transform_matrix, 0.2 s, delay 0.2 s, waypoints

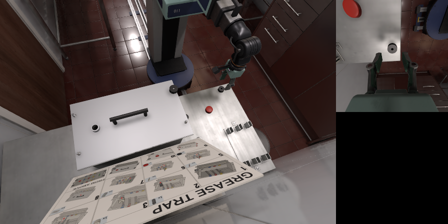R 574 47 73, 0 0 -100, -100 3 0, 52. Camera 931 -418 767, -38 19 -91, 32 95 6
matrix: -0.033 -0.999 0.000 0.574 -0.999 0.033 -0.002 0.047 0.002 0.000 -1.000 0.073; gripper: 0.052

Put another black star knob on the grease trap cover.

matrix: -0.019 -1.000 -0.001 0.574 -1.000 0.019 0.000 0.051 0.000 0.001 -1.000 0.071
